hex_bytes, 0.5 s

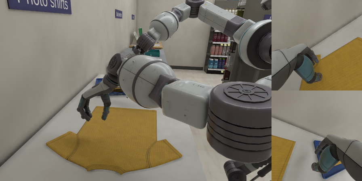R -52 331 1085, 0 100 1, -90 0 44, 39, tips 21 28 153, 30 87 155, 6 88 154. L -157 384 695, 1 100 0, 100 -1 -9, 43, tips 22 -26 153, 30 -90 155, 6 -90 154. Base. Camera 494, 1 36 93, 100 -3 0

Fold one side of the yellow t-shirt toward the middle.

B4E9C39F47F07FB627AC88008008008008008008008008006664D08FE7E57FC81EA15800800800800800800800800800800800800
